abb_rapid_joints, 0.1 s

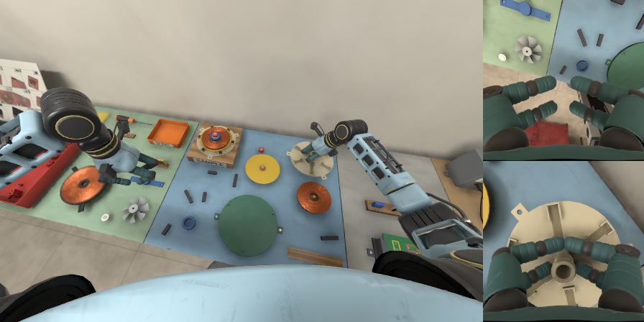R joints 22 42 -24 83 54 -69 67, 544 -320 60, 31 21 -93, 55 -83 0, 0, tips 19 -5 109, 19 8 109, -19 21 109, -19 -21 109. L joints 49 71 -47 133 84 -101 146, 357 255 251, 0 0 -100, 0 -100 0, 14, tips 19 15 109, 19 -15 109, -19 -15 109, -19 15 109. Torso joints 785. Base. Head -4 57. Camera 124 -5 672, 54 -3 -84, -6 -100 0
T_ROB_R: MoveAbsJ [21.7,42.1,-24.1,82.8,54.2,-69.2,67.2], vmax, fine, tool0;
T_ROB_R: g_MoveTo 0.0;
T_ROB_R: Set_thumb [18.6,-5.4,108.9];
T_ROB_R: Set_index [18.6,7.6,108.9];
T_ROB_R: Set_middle [-18.6,21.1,109.2];
T_ROB_R: Set_ring [-18.6,-20.8,109.1];
T_ROB_L: MoveAbsJ [49.4,71.3,-47.1,132.8,83.7,-100.9,146.3], vmax, fine, tool0;
T_ROB_L: g_MoveTo 14.3;
T_ROB_L: Set_thumb [18.6,15.0,108.9];
T_ROB_L: Set_index [18.6,-15.5,108.9];
T_ROB_L: Set_middle [-18.6,-15.5,108.9];
T_ROB_L: Set_ring [-18.6,15.5,108.9];
Set_torso [785.3];
Set_base [0.0,0.0,0.0];
Set_head [-3.7,57.0];

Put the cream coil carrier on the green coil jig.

T_ROB_R: MoveAbsJ [13.9,44.4,-23.6,99.9,48.1,-71.9,84.3], vmax, fine, tool0;
T_ROB_R: Set_thumb [18.6,-4.3,108.9];
T_ROB_R: Set_index [18.6,6.0,107.4];
T_ROB_R: Set_middle [-18.6,18.3,107.6];
T_ROB_R: Set_ring [-18.6,-18.2,107.6];
T_ROB_L: MoveAbsJ [49.3,71.3,-47.1,132.8,83.6,-100.9,146.3], vmax, fine, tool0;
T_ROB_L: g_MoveTo 14.7;
T_ROB_L: Set_thumb [18.6,15.1,109.0];
T_ROB_L: Set_index [18.6,-15.7,109.1];
T_ROB_L: Set_middle [-18.6,-15.7,109.1];
T_ROB_L: Set_ring [-18.6,15.7,109.1];
Set_base [-0.1,0.2,0.0];
Set_head [-3.5,57.1];
